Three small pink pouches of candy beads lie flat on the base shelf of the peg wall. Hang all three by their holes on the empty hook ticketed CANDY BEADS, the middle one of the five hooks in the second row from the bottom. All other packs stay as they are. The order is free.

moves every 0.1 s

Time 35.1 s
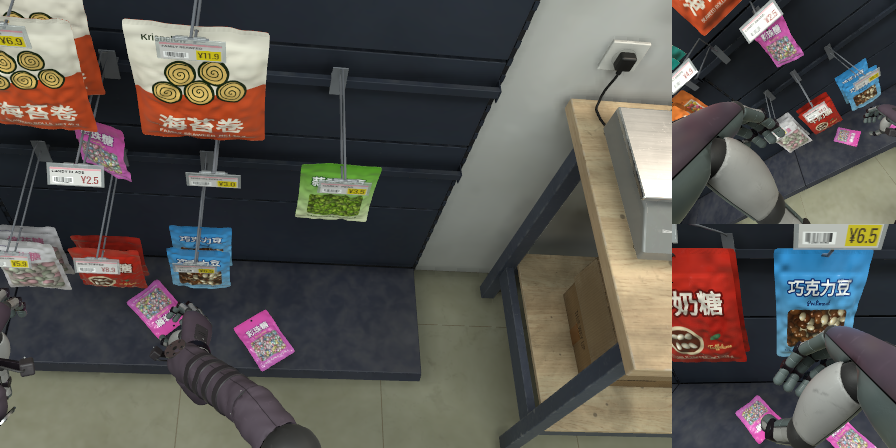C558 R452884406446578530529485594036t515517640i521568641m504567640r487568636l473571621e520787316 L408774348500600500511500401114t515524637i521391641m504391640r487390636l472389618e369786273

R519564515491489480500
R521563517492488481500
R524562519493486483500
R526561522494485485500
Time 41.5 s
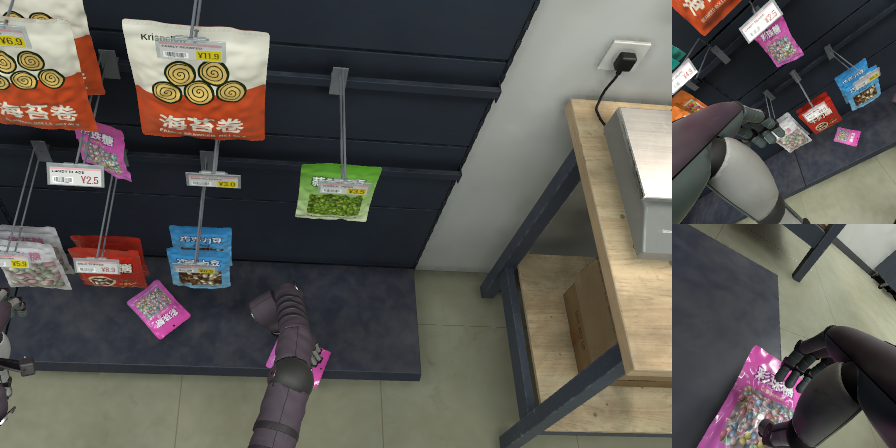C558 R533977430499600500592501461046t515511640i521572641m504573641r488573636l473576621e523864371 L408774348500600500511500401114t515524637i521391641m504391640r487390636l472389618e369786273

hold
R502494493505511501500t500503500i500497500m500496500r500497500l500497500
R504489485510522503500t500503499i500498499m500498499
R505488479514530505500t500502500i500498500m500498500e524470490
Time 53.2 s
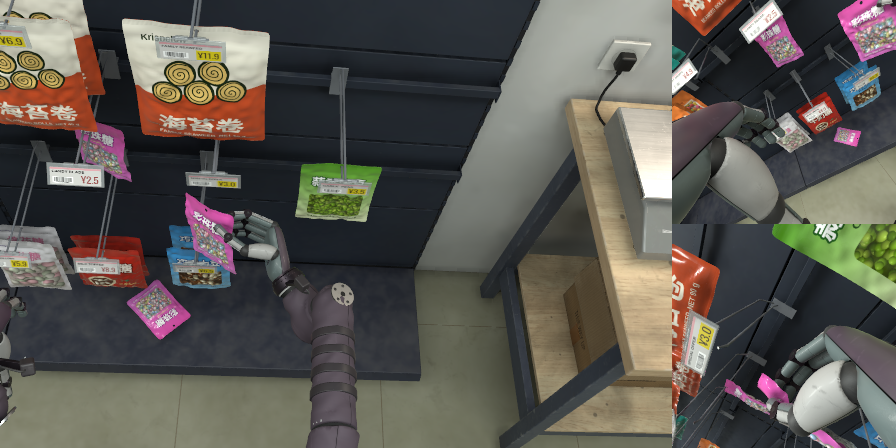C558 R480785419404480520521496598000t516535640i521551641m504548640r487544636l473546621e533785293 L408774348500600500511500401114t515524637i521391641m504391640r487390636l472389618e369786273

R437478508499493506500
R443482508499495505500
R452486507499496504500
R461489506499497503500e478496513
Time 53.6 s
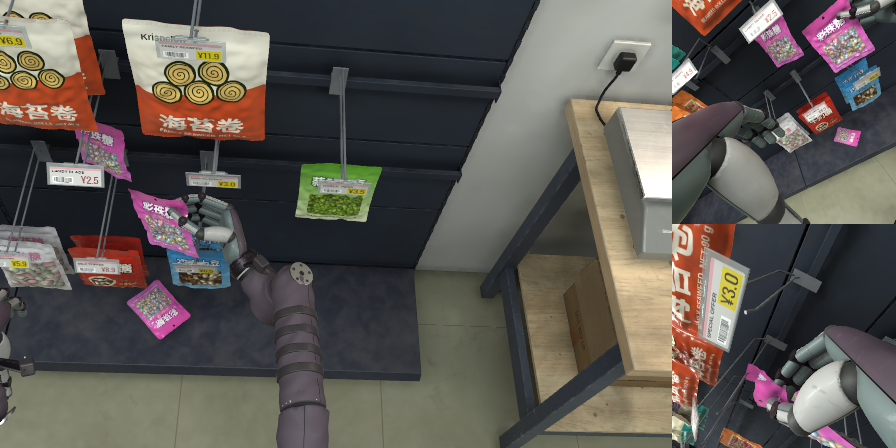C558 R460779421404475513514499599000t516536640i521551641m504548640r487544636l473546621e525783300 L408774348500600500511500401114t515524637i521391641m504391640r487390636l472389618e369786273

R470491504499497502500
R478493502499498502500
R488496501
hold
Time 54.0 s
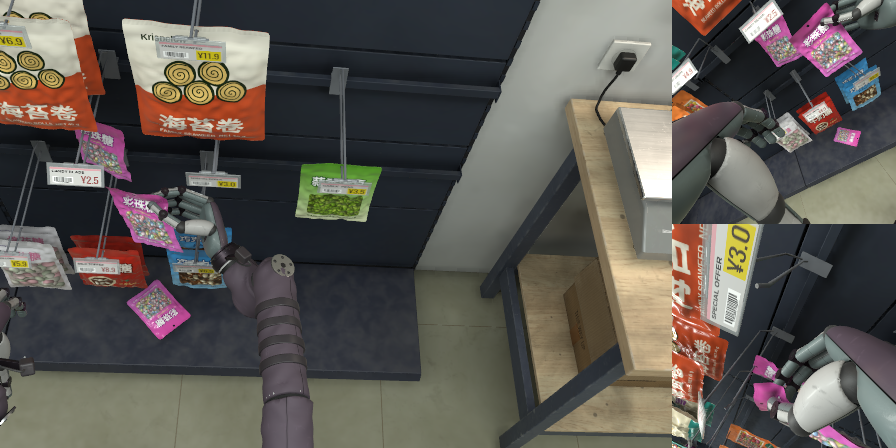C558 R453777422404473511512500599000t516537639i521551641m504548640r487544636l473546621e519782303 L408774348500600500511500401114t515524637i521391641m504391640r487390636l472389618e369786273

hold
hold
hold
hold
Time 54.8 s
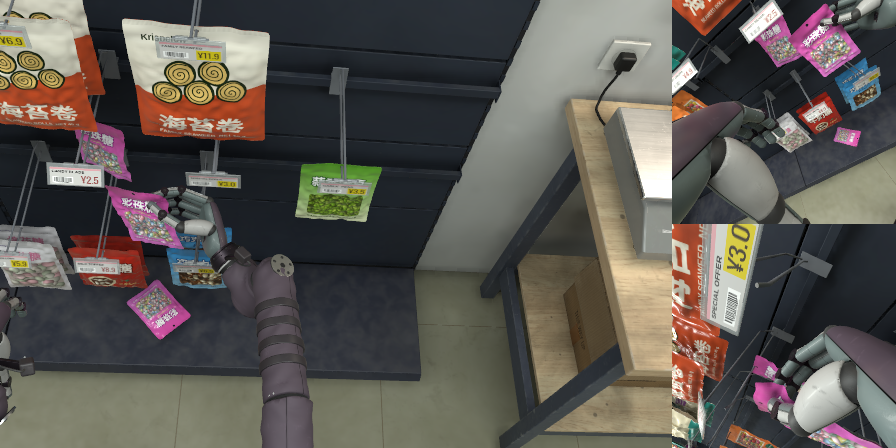C558 R453777422405473512512500599000t515536639i521552641m504548640r487544636l473546621e519782303 L408774348500600500511500401114t515524637i521391641m504391640r487390636l472389618e369786273

hold
hold
hold
hold
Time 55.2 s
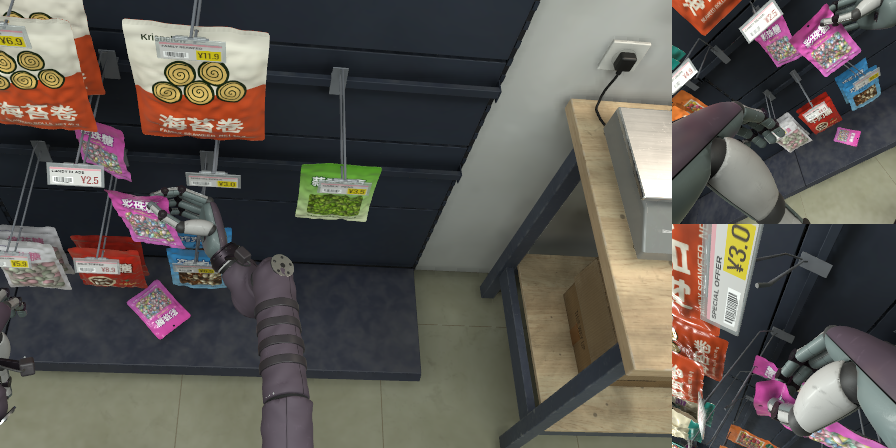C558 R453777422405473512512500599000t515536640i521552641m504548640r487544636l473546621e519782303 L408774348500600500511500401114t515524637i521391641m504391640r487390636l472389618e369786273

R500500499
hold
hold
hold
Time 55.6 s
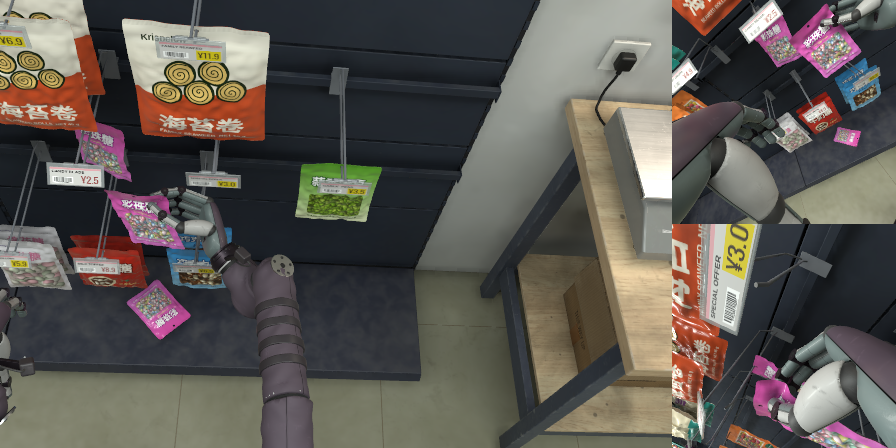C558 R453777422405473512512500599000t515536640i521552641m504548640r487544636l473546621e519782303 L408774348500600500511500401114t515524637i521391641m504391640r487390636l472389618e369786273

hold
hold
hold
R482498499
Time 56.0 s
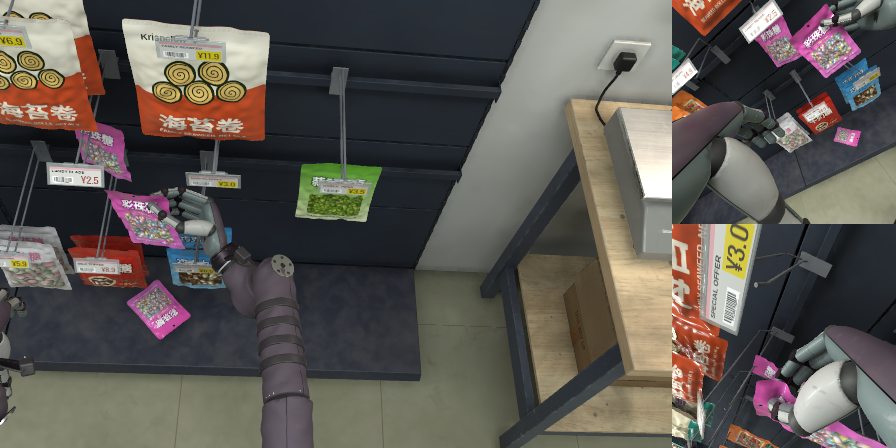C558 R453777422405473512512500599000t515536640i521551641m504548640r487544636l473546621e519782303 L408774348500600500511500401114t515524637i521391641m504391640r487390636l472389618e369786273

R464496499
R453493498501499500500
R457491498
R468488499
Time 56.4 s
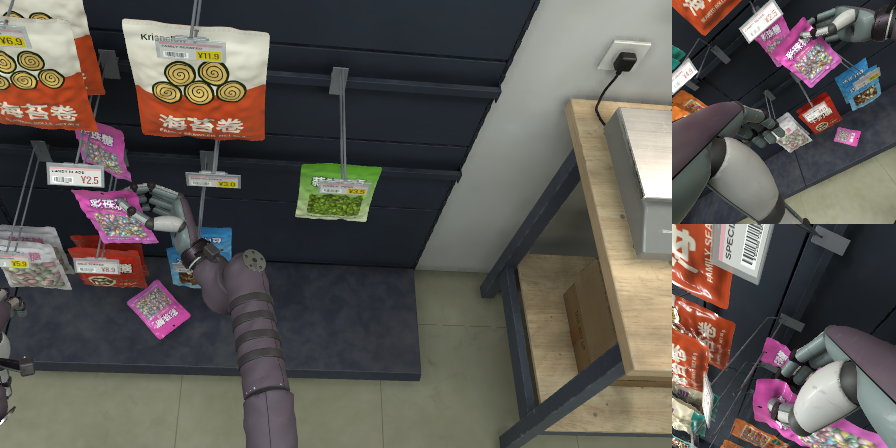C558 R438775422404473510511499599000t515536640i521551641m504549640r487544636l473546621e514782305 L408774348500600500511500401114t515524637i521391641m504391640r487390636l472389618e369786273

R477485499
R487482500
R492482499
R495481500
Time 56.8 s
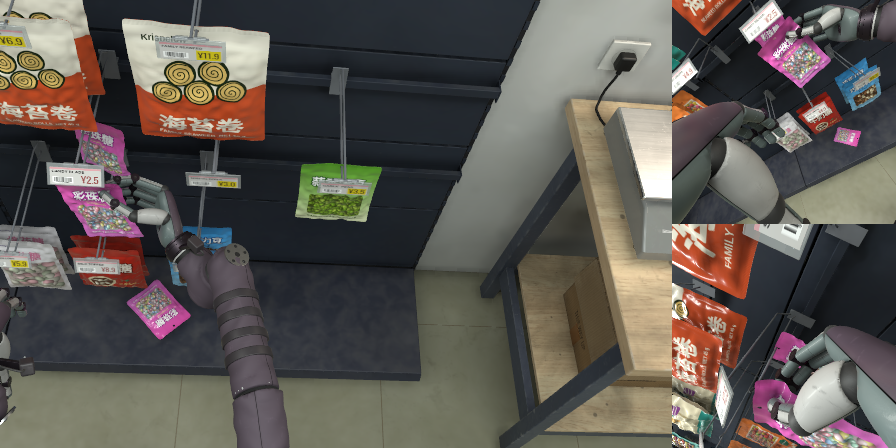C558 R433769422404472511511499599000t515536640i521551641m504548640r487544636l473546621e511782306 L408774348500600500511500401114t515524637i521391641m504391640r487390636l472389618e369786273

R497482500
R498485502
R499490504
R500495506
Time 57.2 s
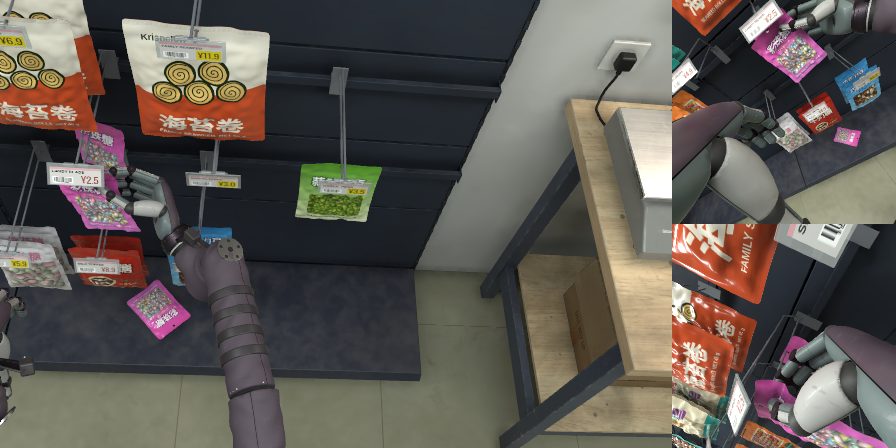C558 R432764423404472511511499599000t515536640i521551641m504548640r487544636l473546621e510781306 L408774348500600500511500401114t515524637i521391641m504391640r487390636l472389618e369786273

R501498508
R500500509500501500500
R500501509500501501500
R500503509500503502500
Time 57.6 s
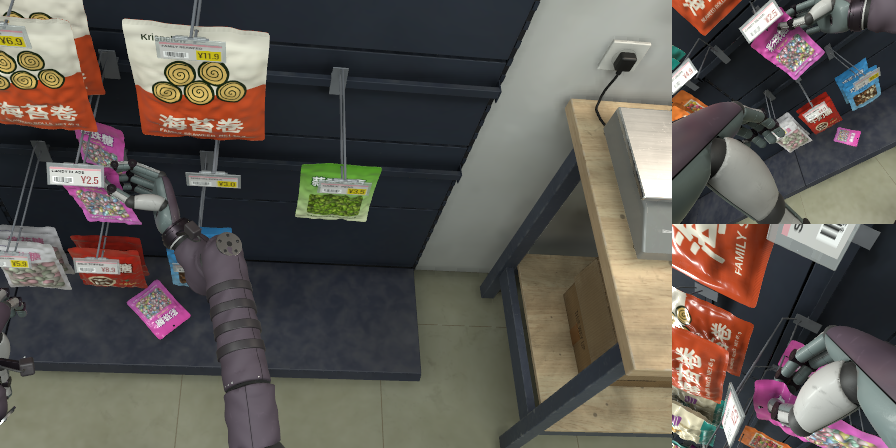C558 R432764427405472511512500599000t515536640i521551641m504548640r487544636l473546621e508782309 L408774348500600500511500401114t515524637i521391641m504391640r487390636l472389618e369786273

R500504510501504503500
R498504515501507504500
R498504521501509506500e485503511
R498504525501510507500
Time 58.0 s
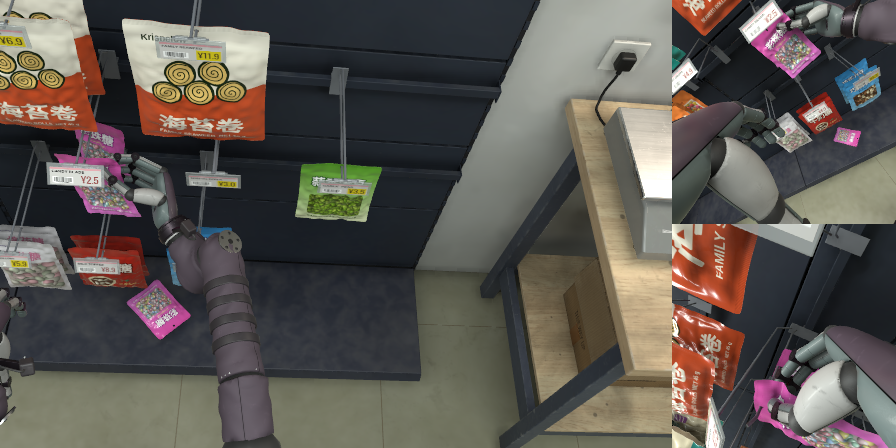C558 R431766434408467519521499598000t515536640i521551641m504548640r487544636l473546621e505783312 L408774348500600500511500401114t515524637i521391641m504391640r487390636l472389618e369786273

R498503527502511507500
R499501523502509507500
R500501518501507505500
R500500510501504503500
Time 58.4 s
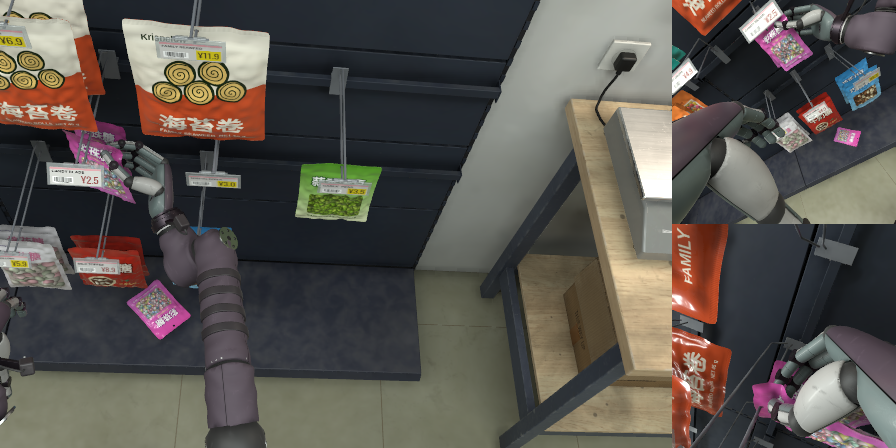C558 R431767442413460528531500595000t514535640i521550641m504548640r487544636l473546621e498784317 L408774348500600500511500401114t515524637i521391641m504391640r487390636l472389618e369786273

R500499504
R500499500500501501500
hold
hold
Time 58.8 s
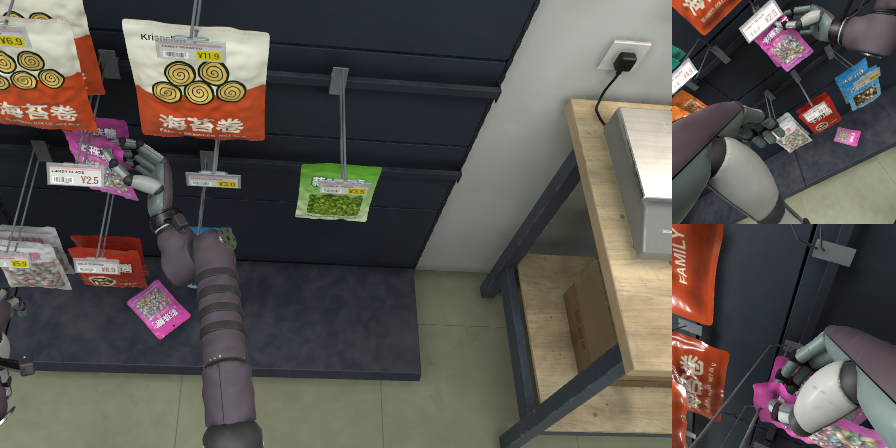C558 R431767443413459529532500595000t514535640i521550641m504548640r487544636l473546621e497785317 L408774348500600500511500401114t515524637i521391641m504391640r487390636l472389618e369786273

hold
hold
hold
hold
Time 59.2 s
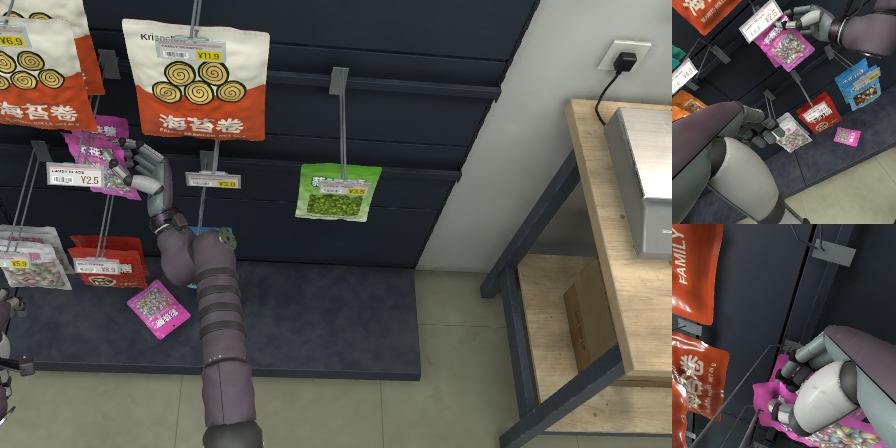C558 R431767443413459529532500595000t514535640i521550641m504548640r487544636l473546621e497785317 L408774348500600500511500401114t515524637i521391641m504391640r487390636l472389618e369786273

hold
hold
hold
hold
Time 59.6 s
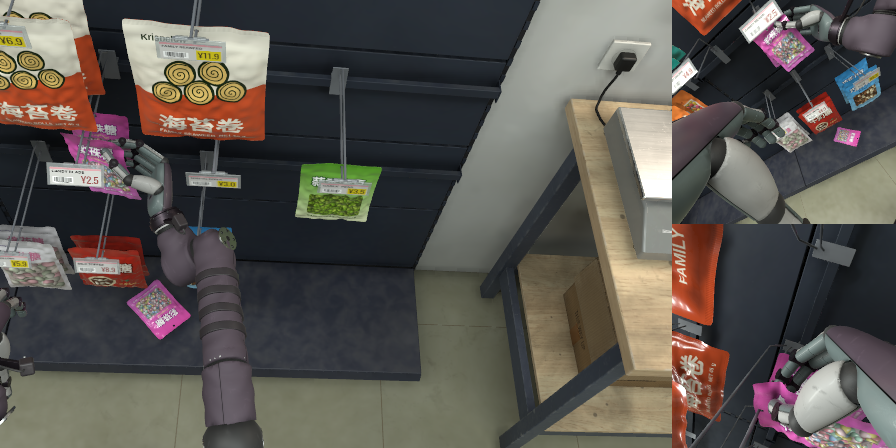C558 R431767443413459529532500595000t514535640i521550641m504548640r487544636l473546621e497785317 L408774348500600500511500401114t515524637i521391641m504391640r487390636l472389618e369786273

hold
hold
Rt502506498i499497499m500500499r500502500l500503500
Rt501499499i500502499m500505500r500508500l500507500
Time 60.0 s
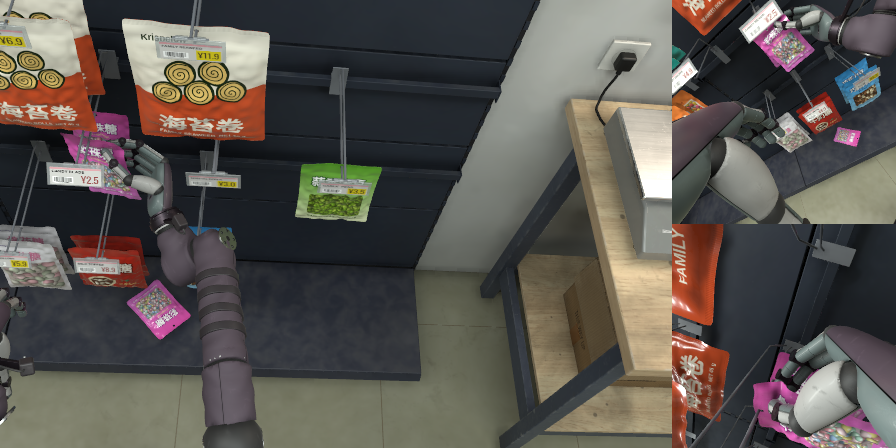C558 R431767443413459529532500595000t514535640i521550641m504549640r487545636l473548621e497785317 L408774348500600500511500401114t515524637i521391641m504391640r487390636l472389618e369786273

Rt501493500i500506500m500508501r500510499l500511500
Rt501491500i500507500m500508501r500510500l500507499
Rr500507500l500507500
hold
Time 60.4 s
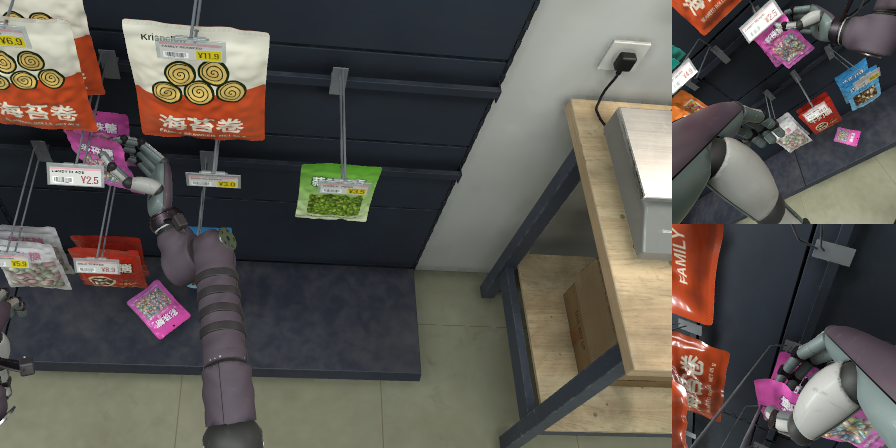C558 R431767443414459529532500595015t515527639i521557640m504557641r487557636l473558620e497785317 L408774348500600500511500401114t515524637i521391641m504391640r487390636l472389618e369786273

hold
R501499499t500497500i500503500m500503500r500504500l500504500
R504500499t500496500i500504500m500504500l500505500
R508502498
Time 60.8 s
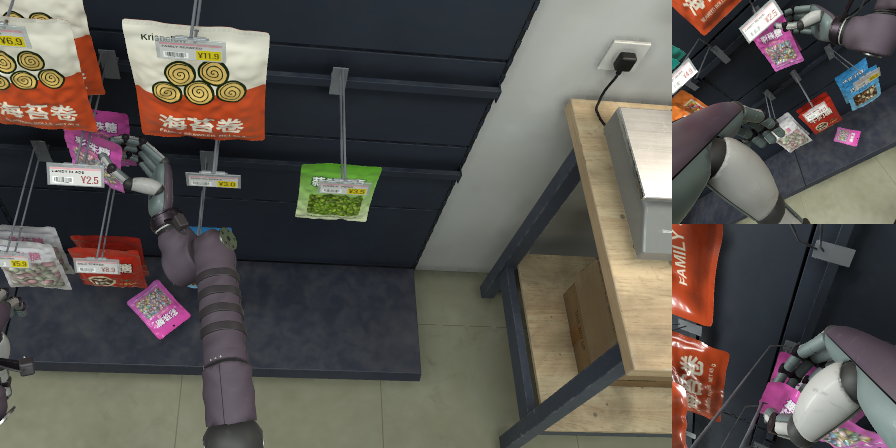C558 R431767443413459529532500595021t515524639i521560640m504560641r487561636l473563621e497785317 L408774348500600500511500401114t515524637i521391641m504391640r487390636l472389618e369786273

R514505496l500501500
R519508493
R522509491
R523510489
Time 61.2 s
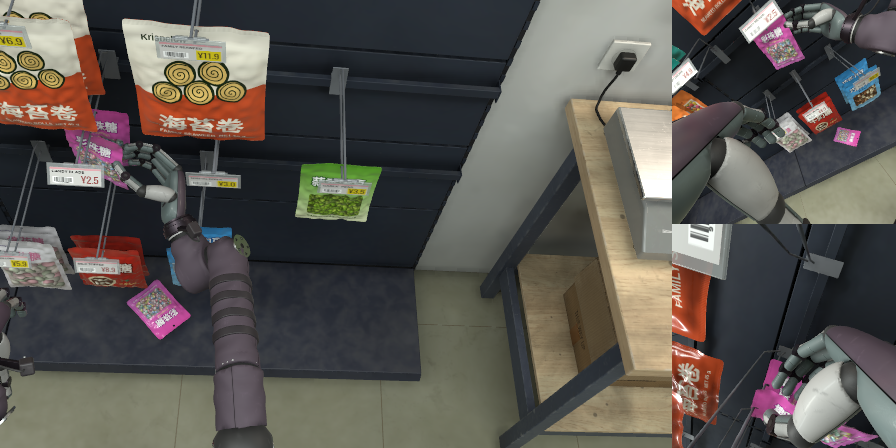C558 R438770441414459529532500595024t515523639i521561640m504562641r487562636l473565621e501784315 L408774348500600500511499401114t515524637i521391641m504391640r487390636l472389618e369786273

R524509486
R525509483t500496500i500504500m500504500r500504500l500504500
R520513474t500494500i500506500m500506500r500506500l500506500
R512518464
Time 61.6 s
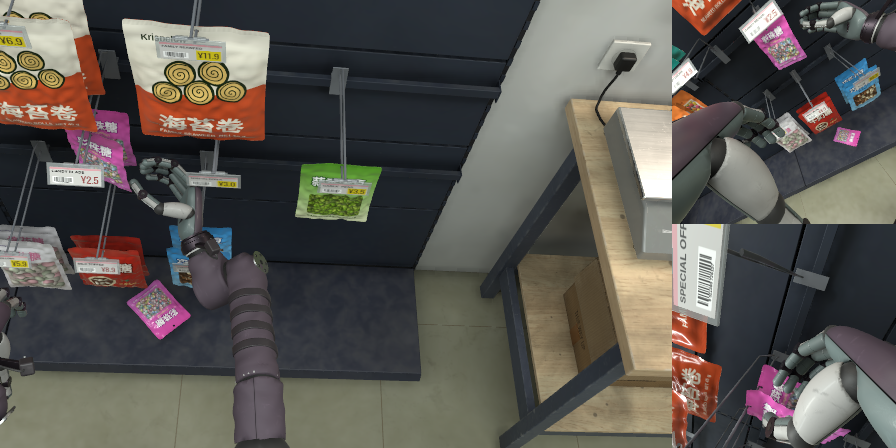C558 R446774436414459529532500595031t515519639i521565640m504565641r487565636l473568621e509782310 L408774348500600499511499401114t515524637i521391641m504391640r487390636l472389618e369786273

R506523455r500503500
R503524451
R501522456
R500518465
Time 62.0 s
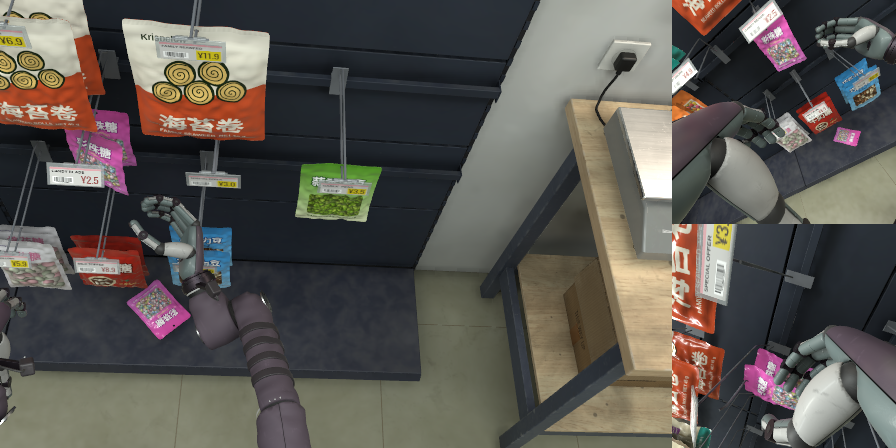C558 R447783418414459530533500595035t515517639i521567640m504568641r487568636l473570621e521782300 L408774348500600499511499401114t515524637i521391641m504391640r487390636l472389618e369786273

R499511478
hold
hold
hold
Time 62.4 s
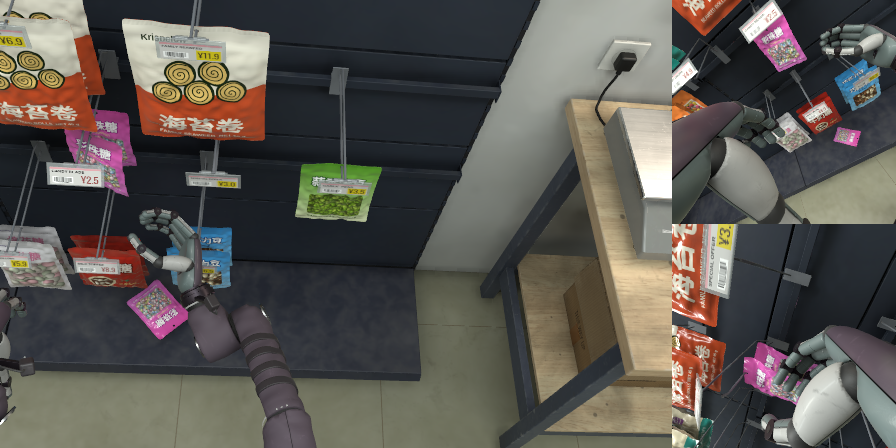C558 R447785414414459529532500595035t515517639i521567640m504568641r487568636l473570621e525783298 L408774348500600500511500401114t515524637i521391641m504391640r487390636l472389618e369786273

hold
hold
hold
R500504496500498497500
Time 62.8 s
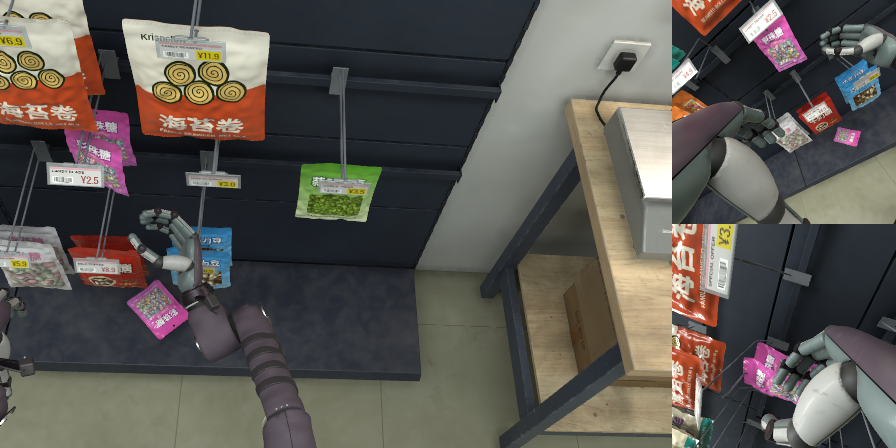C558 R447785414413459529532500595035t515517639i521567640m504568641r487568636l473570621e525783298 L408774348500600500511500401114t515524637i521391641m504391640r487390636l472389618e369786273

R500510492500496493500
R502518489499493489500
R503525487498491485500
R503530486497491483500
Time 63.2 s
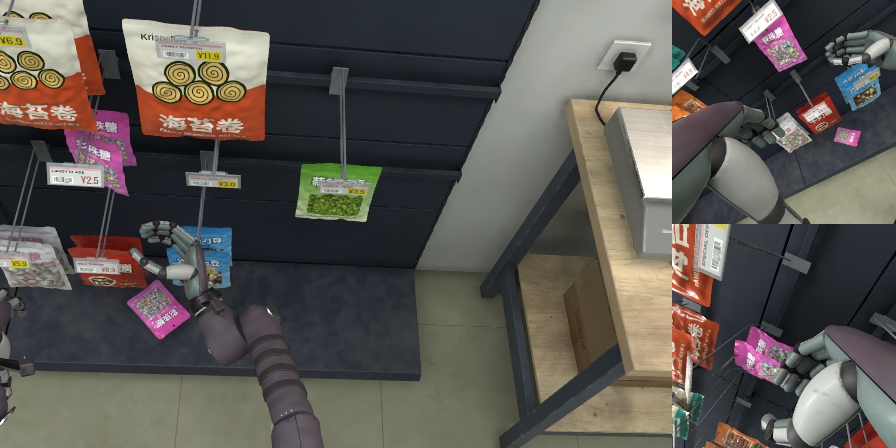C558 R447792410407470523525498597036t515517639i521567640m504568641r487568636l473570621e527783296 L408774348500600500511500401114t515524637i521391641m504391640r487390636l472389618e369786273

R503532485497491482500
R502532485497491482500
R502532485497491481500
R501533486497491481500
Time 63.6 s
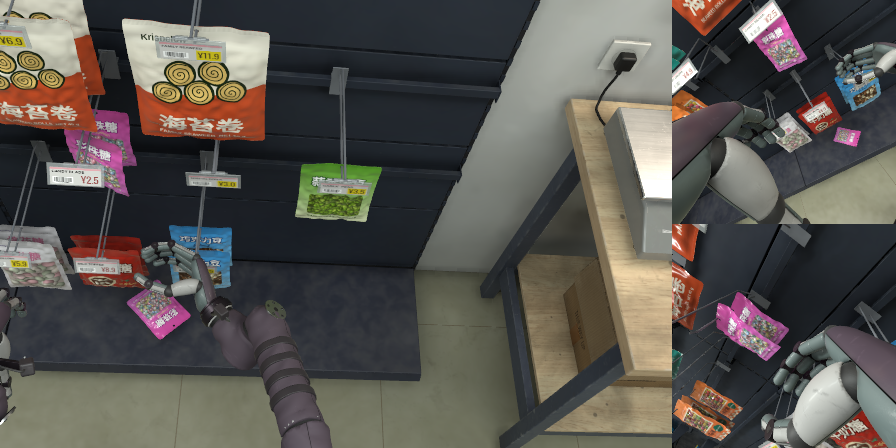C558 R448806404401495512512497599036t515517639i521567640m504568641r487568636l473570621e531784294 L408774348500600500511500401114t515524637i521391641m504391640r487390636l472389618e369786273

R499535486497492480500
R497537488497492479500
R496538489497492478500
R494542491497493476500
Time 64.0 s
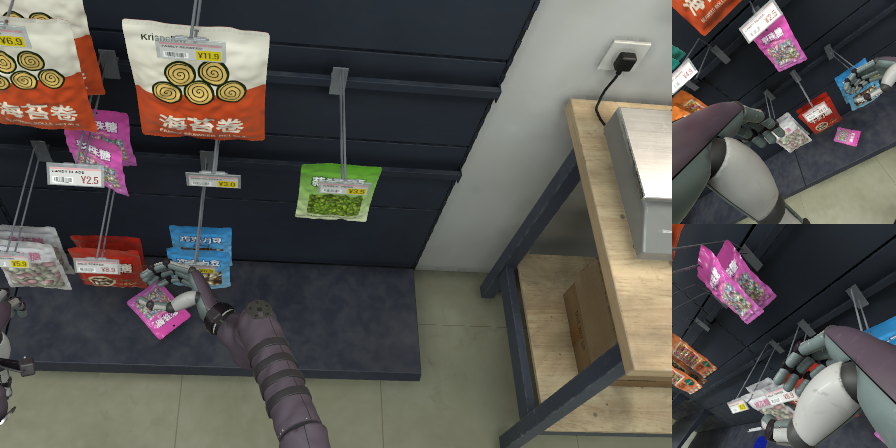C558 R447819400401517503503499600036t515517639i521567640m504568641r487568636l473570621e532784293 L408774348500600500511500401114t515524637i521391641m504391640r487390636l472389618e369786273

R491545493497493475500
R488550495498494474500
R485554498498495473500
R483558500499496472500e463492514
